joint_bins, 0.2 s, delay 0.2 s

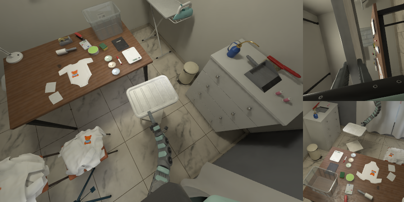R joints 53 -8 3 18 -46 23 -53, 456 -122 912, 98 -11 19, 19 -4 -98, 23. Torso joints 412. Base. Head -31 69. Camera 268 -29 1714, 31 -19 -93, -52 -85 0

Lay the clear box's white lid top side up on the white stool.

128 128 128 128 127 128 128 0 113 128 128 128 128 128
